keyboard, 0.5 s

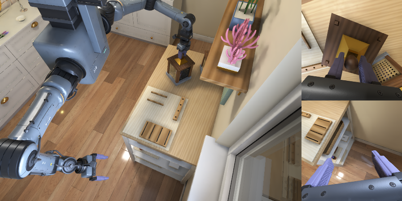R -253 982 215, 62 77 10, 15 1 -99, 94. L 226 997 1047, 0 100 0, 77 0 64, 37. Base. Camera 2045, -1 84 54, 100 2 0

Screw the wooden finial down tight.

L> a1 r1 q57
